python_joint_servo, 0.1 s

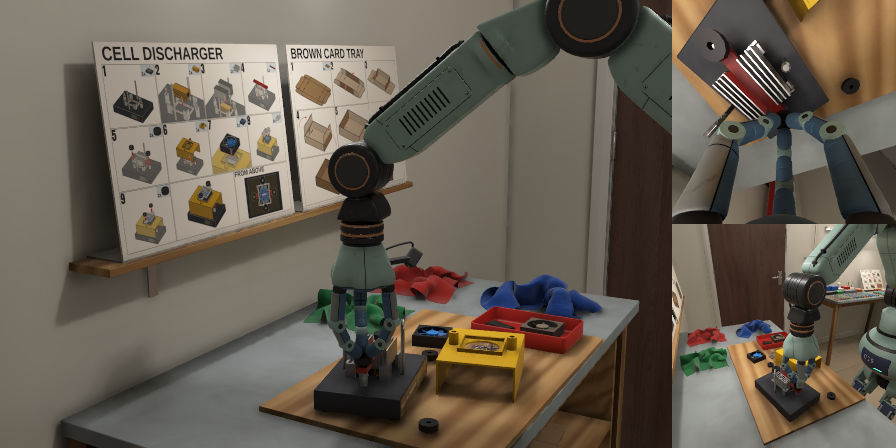R joints -10 33 89 -1 51 -114, 524 94 101, -1 0 -100, -57 82 1, 9, tips 0 -13 147, 11 5 147, -10 6 146. Torso joints 262. Base. Camera -24 1043 495, 52 -83 -20, -85 -53 -1
arm.servo_j([-0.170, 0.571, 1.548, -0.025, 0.884, -1.998])
arm.gripper.move(0.009)
arm.move_thumb(0.000, -0.013, 0.147)
arm.move_index(0.011, 0.005, 0.147)
arm.move_middle(-0.010, 0.006, 0.146)
torso.move(0.262)
base.move(0.000, 0.000, 0.000)

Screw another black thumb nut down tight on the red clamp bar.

arm.servo_j([-0.171, 0.583, 1.546, -0.029, 0.876, -1.451])
arm.gripper.move(0.011)
arm.move_index(0.011, 0.006, 0.148)
arm.move_middle(-0.011, 0.007, 0.148)
